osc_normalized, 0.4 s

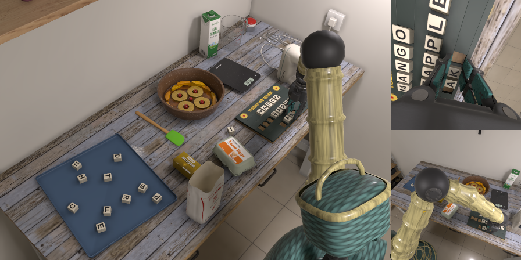R 374 -769 40, 1 1 -100, -99 17 -1, 27. Base. Camera 147 506 1217, 33 -59 -74, -85 -52 4

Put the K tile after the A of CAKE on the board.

[-0.001, -0.002, 0.000, 0.000, 0.000, 0.000, 0.34, 0.000, 0.000, 0.000]
